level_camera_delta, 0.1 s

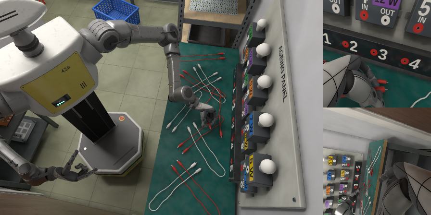R -379 941 186, 73 -23 65, 66 50 -56, 74, tips 9 -10 133, 17 112 134, 7 47 80, -10 43 71. L 233 999 385, 17 72 -67, -95 -6 -31, 0, tips 18 -39 123, 19 -61 123, 7 -49 67, -11 -46 60. Base. Camera 1868, -2 90 45, 100 2 0

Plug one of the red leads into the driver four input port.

R500500500500500500501t500500500m500500500r500500500 L488472518494488507500t502485494i503515492m500500500r500500500 B500500500
